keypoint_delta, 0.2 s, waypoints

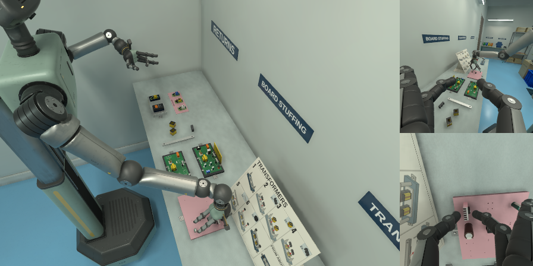R 80 1076 464, 0 100 -1, -94 -1 -33, 21, tips 0 -20 145, 23 101 131, 0 19 147, -23 102 129. L -315 715 1155, 62 9 -78, -78 1 -62, 39, tips 0 29 145, 23 -99 132, 0 -28 146, -23 -99 132. Base. Camera 1125, 0 73 68, 100 0 0

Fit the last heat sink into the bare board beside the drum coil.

R500511500505500501496500498t500500500i500502498m500500500r500500499 L500500500496500497503500502t500501500i500496496m500500500r500496496 B500500500
